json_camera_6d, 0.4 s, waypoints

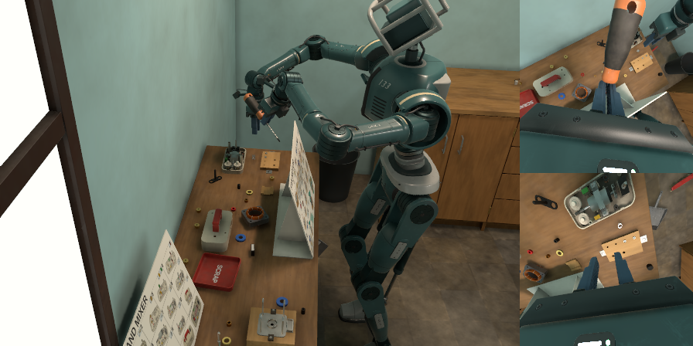R -15 -175 2213, 2 87 48, 27 -47 84, 29. L 20 -178 1874, -35 50 79, 74 -38 56, 5. Base. Camera 1275, 2 -82 -56
{"right": {"position": [-0.015, -0.175, 2.213], "rotation": [-0.963, -0.116, 0.242, 0.268, -0.470, 0.841], "gripper": 0.029}, "left": {"position": [0.020, -0.178, 1.874], "rotation": [-0.581, -0.778, 0.239, 0.735, -0.376, 0.564], "gripper": 0.005}, "base": [0.000, 0.000, 0.000]}

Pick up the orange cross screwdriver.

{"right": {"position": [-0.005, -0.250, 2.156], "rotation": [-0.929, 0.030, 0.369, 0.364, -0.122, 0.924], "gripper": 0.056}, "left": {"position": [0.028, -0.190, 1.980], "rotation": [-0.254, -0.921, 0.296, 0.946, -0.172, 0.276], "gripper": 0.000}, "base": [0.000, 0.000, 0.000]}
